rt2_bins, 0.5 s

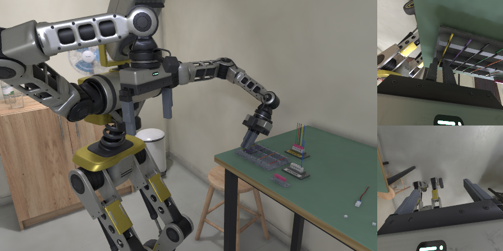R 387 -259 314, 0 0 -100, 0 -100 0, 110. L 366 309 28, -24 -54 -81, 92 -39 -1, 14. Base. Camera 820 -722 534, -54 76 -35, 82 57 -3

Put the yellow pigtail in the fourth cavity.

0 128 128 128 128 128 128 0 129 127 140 132 116 120 255 128 128 128
